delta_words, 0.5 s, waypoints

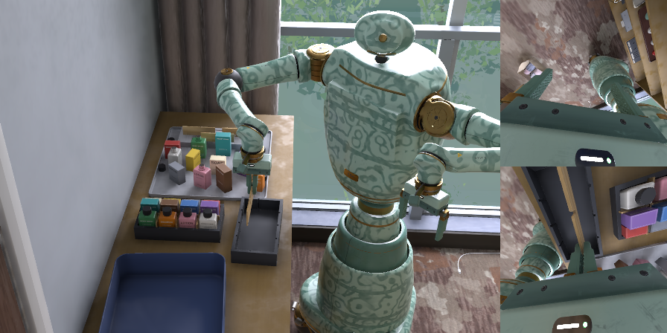R 5 1196 1601, 0 100 1, -99 -1 12, 4. L 456 1135 1360, 0 100 0, -65 0 76, 110. Base. Camera 1352, 0 57 82, 100 0 0

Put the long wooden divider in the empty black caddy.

R right 6 down 58 near 32 tipaway 0 close 4 L down 1 near 1 tipaway 0 B500500500
